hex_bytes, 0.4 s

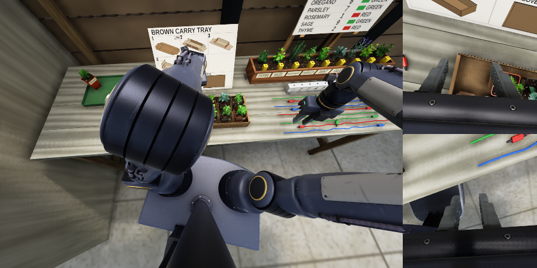R 401 480 261, 0 100 0, 98 0 -19, 26. L -46 483 436, -8 90 43, 98 -1 21, 61. Base. Camera 642, 0 92 39, 100 0 0

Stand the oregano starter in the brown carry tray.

8017FC7FF800800800C279B13CC8DE8D4804660719800800800
